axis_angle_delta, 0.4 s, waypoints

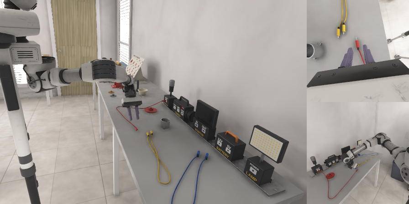R 657 -174 64, -11 -54 -83, -97 23 -2, 31. Base. Camera 142 -1022 540, 57 74 -35, 81 -59 7

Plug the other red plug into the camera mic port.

position: -0.2 -2.6 -5.0; rotation: 0.11 0.20 -0.97 1.4
base: 0.0 0.0 0.0
